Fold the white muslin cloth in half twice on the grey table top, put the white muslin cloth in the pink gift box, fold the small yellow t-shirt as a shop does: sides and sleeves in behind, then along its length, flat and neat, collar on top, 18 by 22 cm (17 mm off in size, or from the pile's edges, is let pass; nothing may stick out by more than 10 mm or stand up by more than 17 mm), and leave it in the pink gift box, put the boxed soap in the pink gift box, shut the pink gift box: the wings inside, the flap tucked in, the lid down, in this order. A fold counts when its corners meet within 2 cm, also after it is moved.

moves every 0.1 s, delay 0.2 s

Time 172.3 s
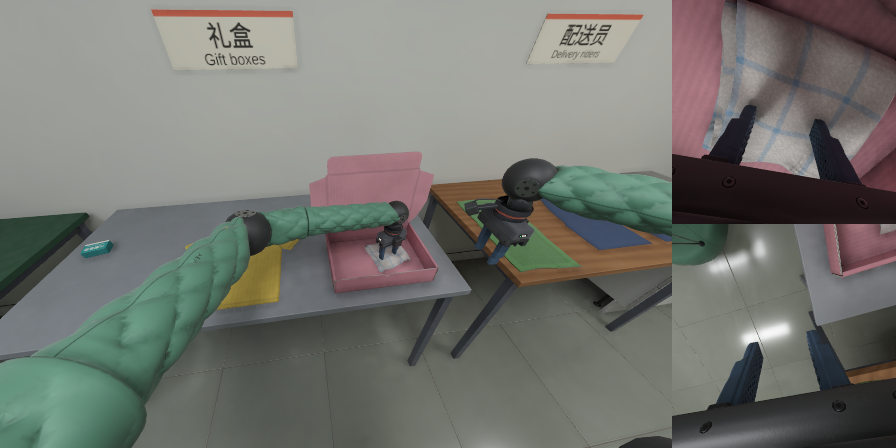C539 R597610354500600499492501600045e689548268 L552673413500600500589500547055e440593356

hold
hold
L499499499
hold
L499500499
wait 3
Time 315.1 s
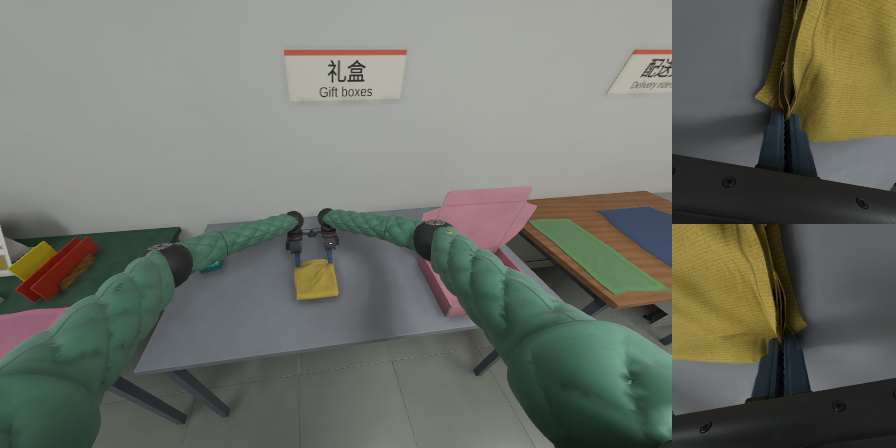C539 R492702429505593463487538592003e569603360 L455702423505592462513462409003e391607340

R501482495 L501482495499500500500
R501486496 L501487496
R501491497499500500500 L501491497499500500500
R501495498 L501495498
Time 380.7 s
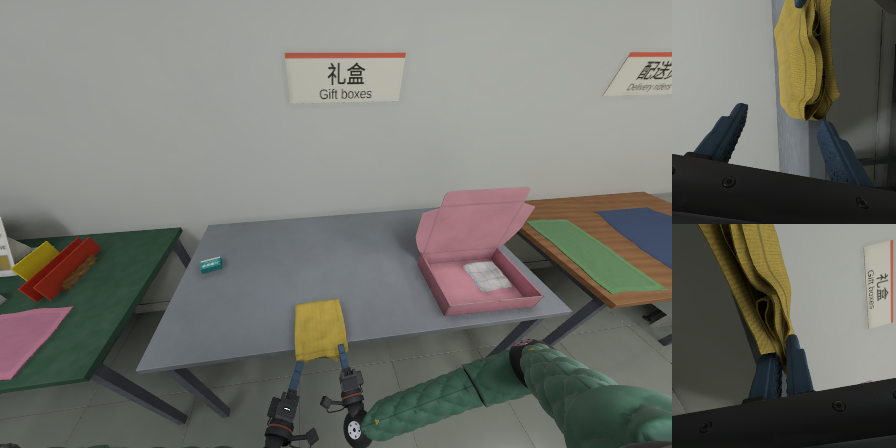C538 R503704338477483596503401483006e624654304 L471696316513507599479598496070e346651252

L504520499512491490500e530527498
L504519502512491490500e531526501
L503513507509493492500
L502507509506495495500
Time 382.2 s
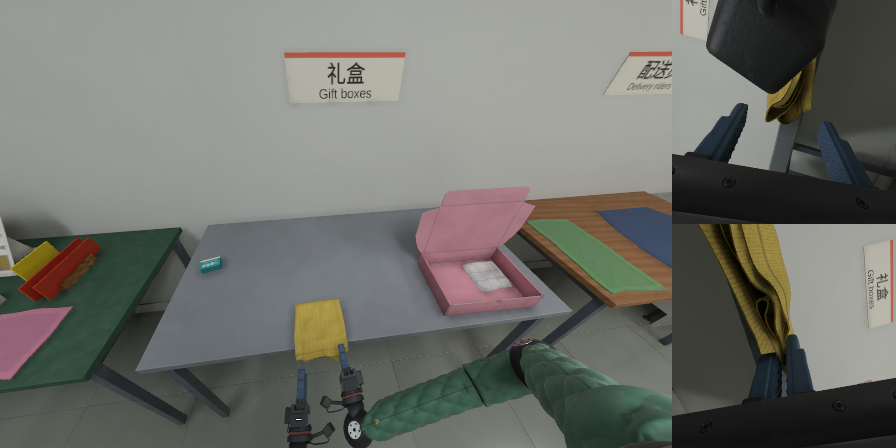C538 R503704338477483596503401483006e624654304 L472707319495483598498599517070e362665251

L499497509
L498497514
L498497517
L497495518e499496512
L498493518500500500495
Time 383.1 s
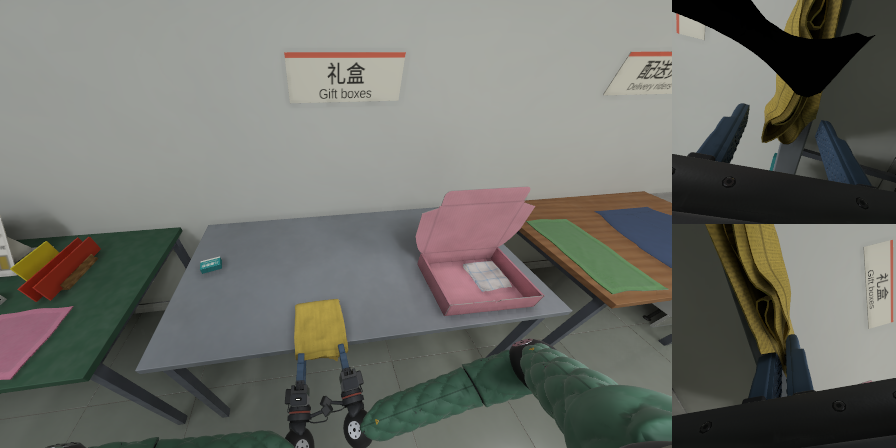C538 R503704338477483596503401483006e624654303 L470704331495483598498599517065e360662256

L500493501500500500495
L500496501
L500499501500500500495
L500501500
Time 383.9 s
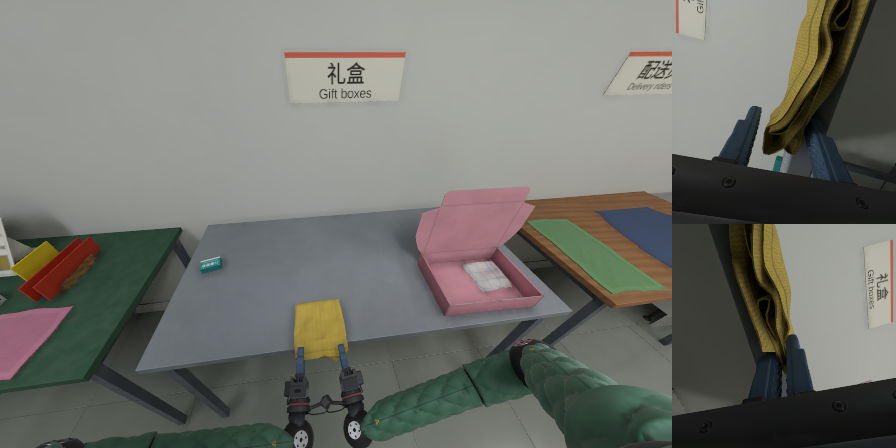C538 R503704338477483596503401483006e624654304 L470701333495483598498599517045e360662257

L500505500500500500495
L500503500
L500501499500500500495
L501500499
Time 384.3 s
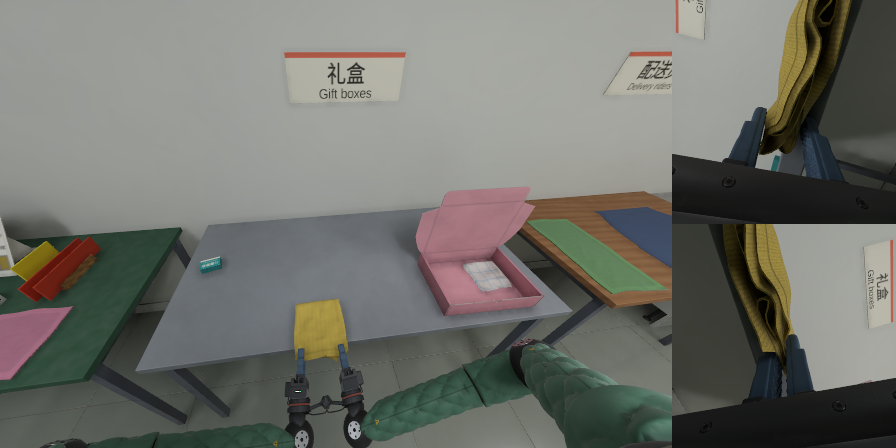C538 R503704338477483596503401483006e624654304 L470704333495483598498599517036e361662257

L501499499500500501495e501499505
L500499499
L500499499500500500495
hold
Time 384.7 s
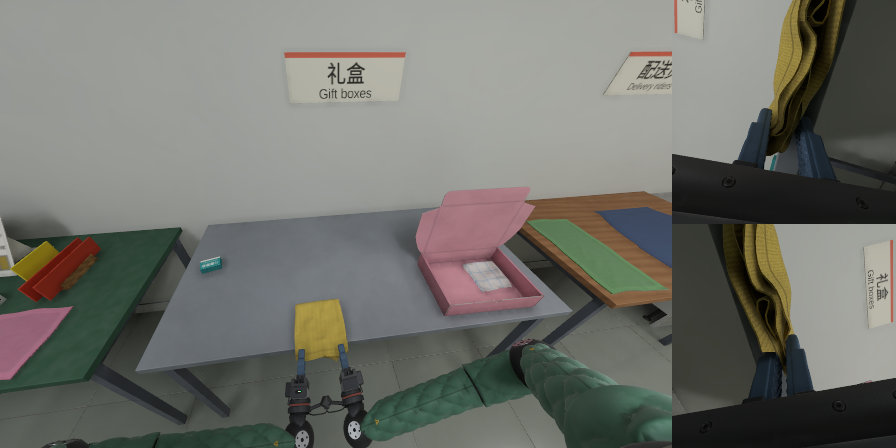C538 R503704338477483596503401483006e624654304 L470705333495483598497598517026e361662257

L500499500500500500495
hold
L500499500500500500495
hold
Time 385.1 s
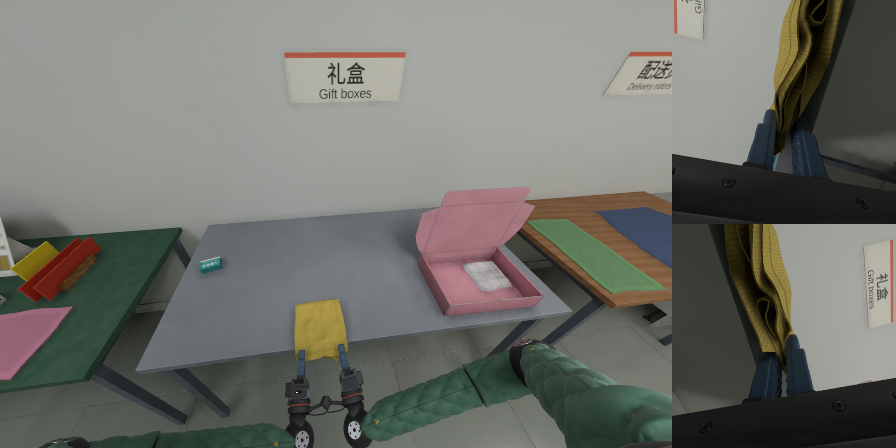C538 R503704338477483596503401483006e624654304 L470705333495483598497599517016e361662257

L500499499500500500497
hold
L500499499500500500497
hold
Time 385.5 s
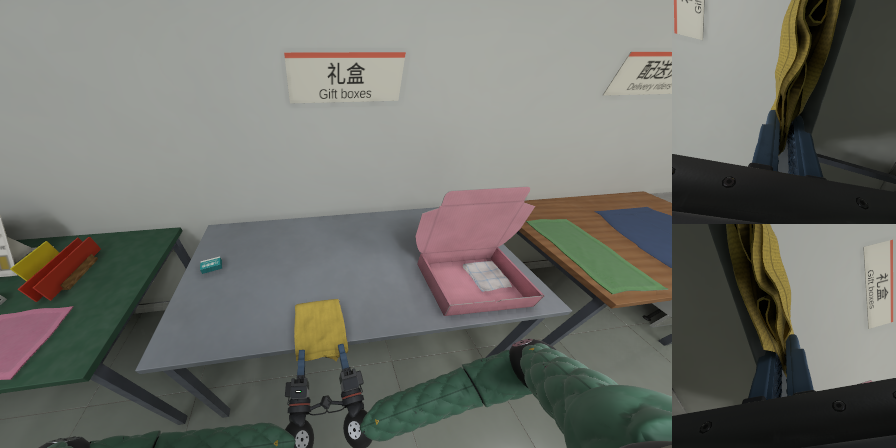C538 R503704338477483596503401483006e624654304 L470705333495483598497599517010e361662257

hold
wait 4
R500497499497500499500 L500498499496500500500
R500495499493500499500e505494504 L500495499493500499500
R500490499490500499500e509491505 L500491499489500498497
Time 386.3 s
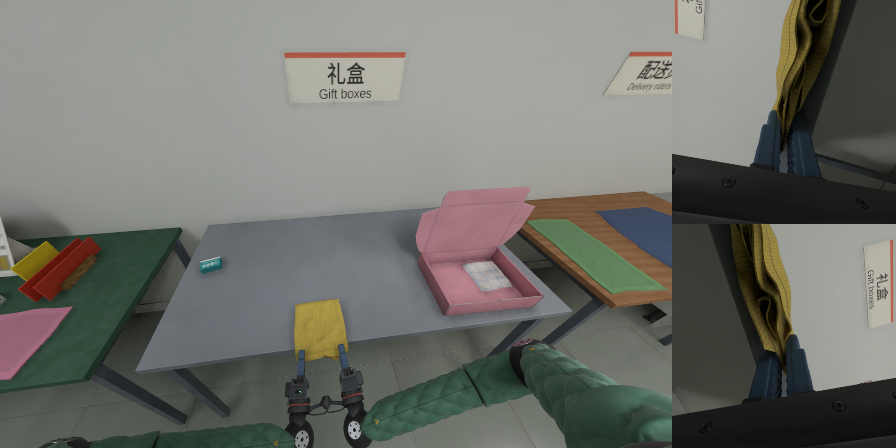C538 R503704338477483596503401483006e625654304 L470705333495483598497599517008e360662257

R500486499488500498500e511489504 L501487499487500498500
R500485499486500498500e513488503 L500484500486500498500
R500485500486500498500e512488504 L500484501486500498500
R501485501486500498500e511488505 L500485501486500498500
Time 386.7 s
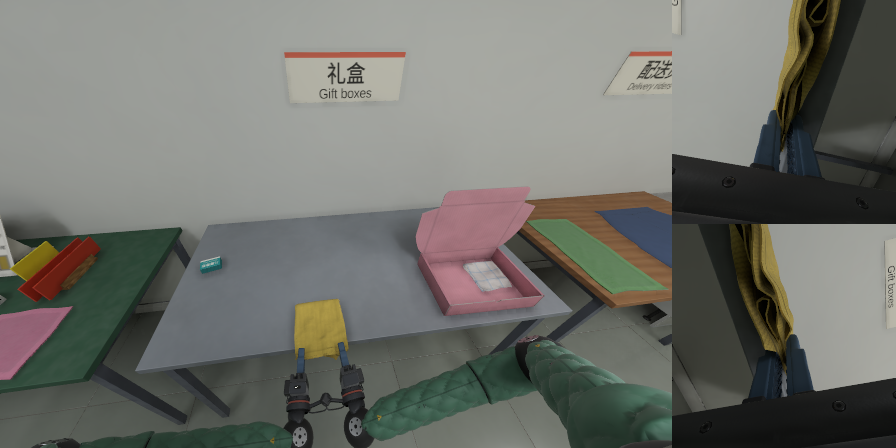C538 R503700338477499597500400499006e629650305 L470701333495499600500600501008e356659256

R500485502486500498500e509488507 L500486502486500498500
R500484503486500498500 L499484503486500498500
R499483504486500498500 L499483504486500498500
R499482504486500498500 L500482503486500498500
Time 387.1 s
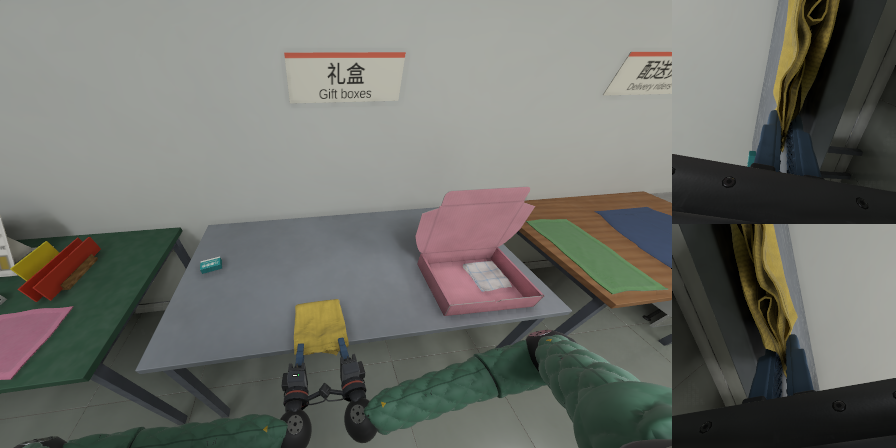C538 R503694339477519596498402519006e633645307 L470695335495520598503598480008e352656257

R500482504486500498500 L500482504486500498500
R500483504486500498500e505485513 L499482504486500498500e495490515
R500483505486500498500e503484515 L499483505486500498500
R499483506486500498500 L499483506486500498500
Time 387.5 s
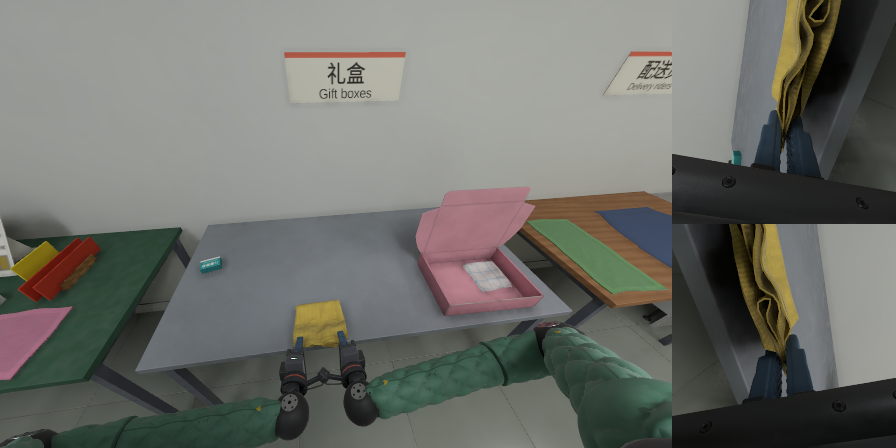C538 R503688341478539589495408539006e636640310 L470688336496539592506592461008e350652261

R499482507486500498500 L499483508486500498500
R499482508486500498500 L499482508486500498500
R499482509486500498500 L499482509486500498500
R498482510486500498500 L499483509486500498500
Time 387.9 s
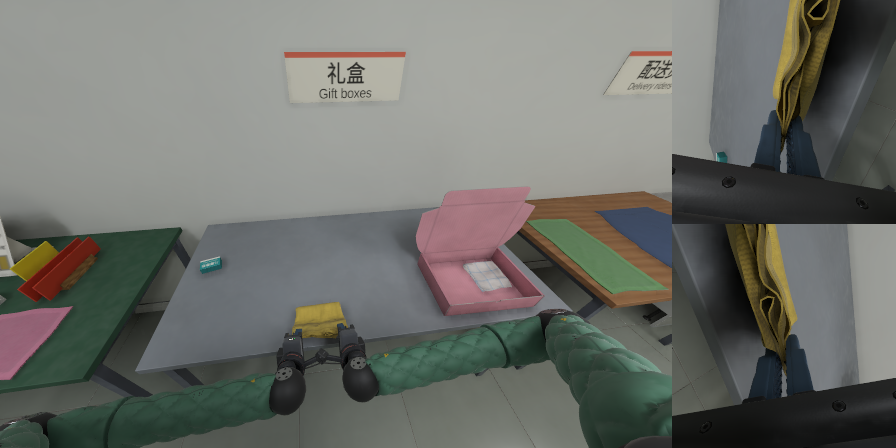C538 R502681344480557580492418557006e637634316 L469681339497557582508582443008e348649267

R499483510486500498500e498480519 L499483510486500498500
R499483510486500498500 L499483510486500498500
R499482511486500498500 L499482511486500498500
R498483511486500498500 L498483511486500498500
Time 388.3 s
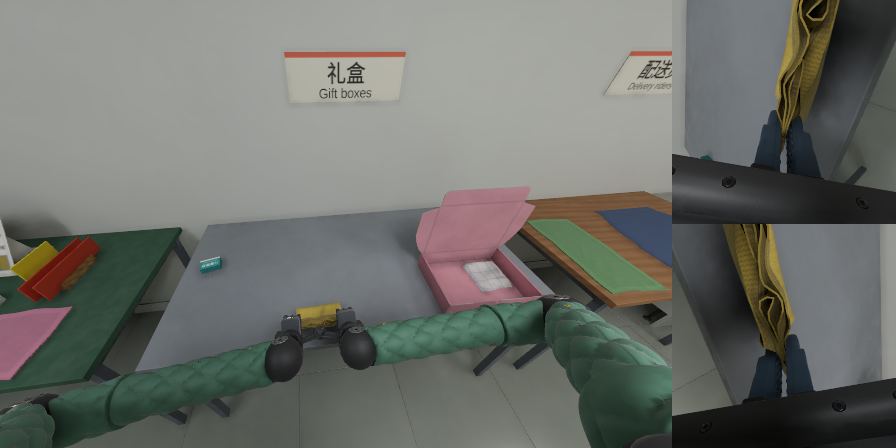C538 R502674348481572567490431572006e636626323 L469675343499572569510569428008e348645274

R498483511485500498500 L498483512485500498500
R498484511485500498500 L498483512485500499500
R499484512486500498500 L499484512486500498500
R499483512486500498500 L498484512486500498500
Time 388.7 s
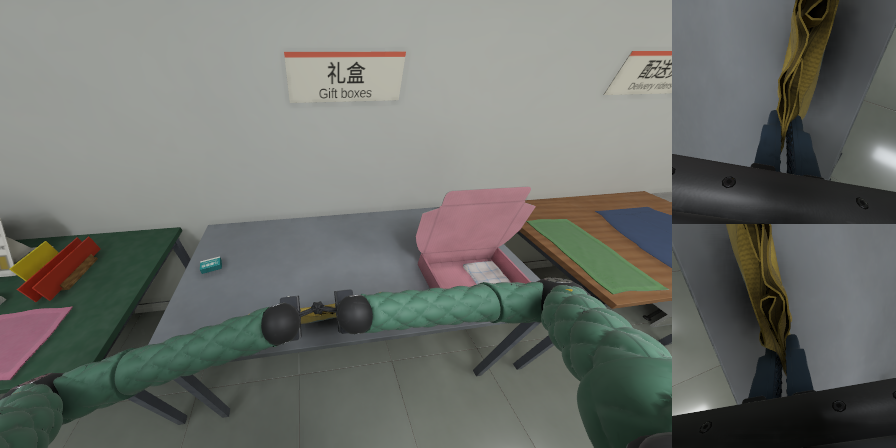C539 R501667353483585551488447584006e635620329 L468668348502585552512552415008e350641282

R498483511486500498500 L498483511486500498500
R498482510486500498500 L499482510486499498500
R499481509486500498500e493483515 L499481510486499498500
R499478510487500498500 L499479509487500499500
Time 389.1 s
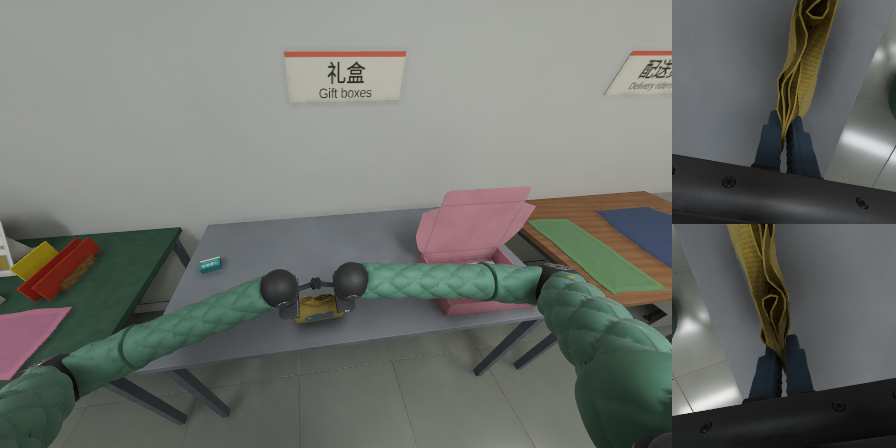C539 R500661358486594533487466593006e633614334 L467662353504594534513534407008e352637290

R499475510488500498500 L499474510488500499500
R499473509489500498500 L499473509489500498500e506487523
R499472507489500498500 L499472508489500498500e501479525
R499471505491500499500 L499471505491500499500e498471526
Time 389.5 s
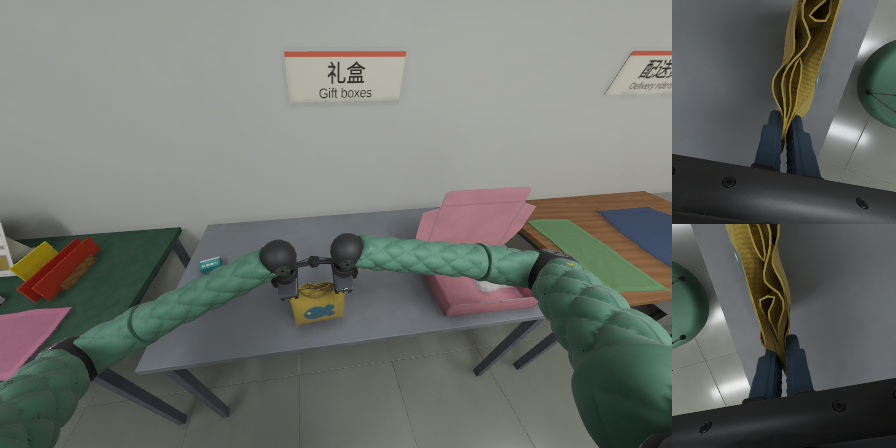C539 R500654361488598517486481597006e631608338 L467654357506598519514518403007e354635296

R500470504492500499500 L499469504493500499500e496466525
R500470502494500499500 L499469502494500499500e494465523
R500472501496500499500 L500472501496500499500e494466520
R500476501497500500500 L500476501497500500500e495472516
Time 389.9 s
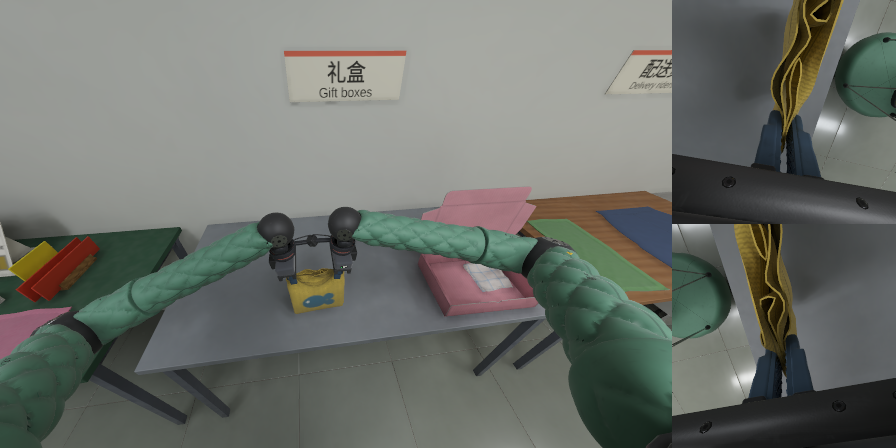C539 R499642364490599504486495599006e628602342 L466643360508600506514505401007e353624305

R500484500 L501484500498500500500e498480511
R500492499 L501491499
R500496499
hold
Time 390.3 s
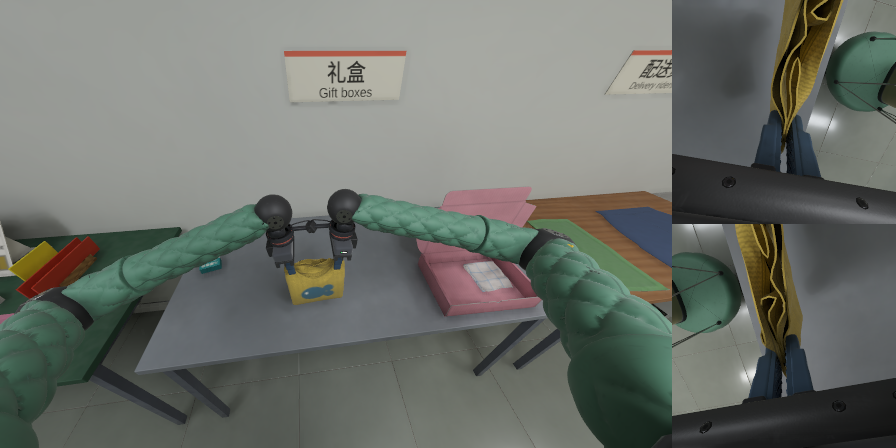C539 R499632365491600499486500599006e627598345 L466633361508600501514500401007e350611312

hold
hold
hold
hold
